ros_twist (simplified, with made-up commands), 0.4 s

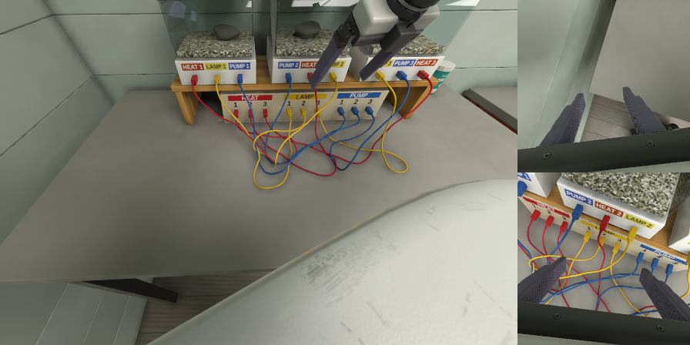R 453 -415 216, 49 -9 -86, -17 -98 0, 128. L 416 380 215, 38 0 -93, 0 -100 0, 66. Base. Head -27 51. Camera 138 -35 416, 56 -29 -78, -45 -89 0

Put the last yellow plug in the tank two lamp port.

right_twist: {linear: {x: -0.082, y: 0.076, z: 0.000}, angular: {x: 0.02, y: 0.29, z: 0.39}}
right_gripper: {position: 0.128}
left_twist: {linear: {x: 0.000, y: 0.000, z: 0.000}, angular: {x: 0.00, y: 0.00, z: 0.00}}
left_gripper: {position: 0.110}
cmd_vel: {linear: {x: 0.000, y: 0.000}, angular: {z: 0.000}}
head: {pan: 0.00, tilt: 0.00}
